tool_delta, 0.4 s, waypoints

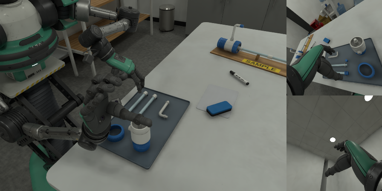R -30 253 297, 80 -37 -48, -39 -92 6, 94, tips 15 -8 124, 21 101 126, 4 101 126, -12 102 122, -27 98 106. L -85 479 643, -1 100 1, -99 -1 11, 88, tips 15 4 124, 24 -99 126, 6 -98 125, -10 -40 66, -21 -39 60. Base. Camera 667, -3 63 78, 100 4 0

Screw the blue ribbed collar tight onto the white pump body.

R502454528529530598501t500500500i500501500m500500500r500500500l499503498 L559538588500500489501t500500500m500500500r500499500l500500500 B500500500
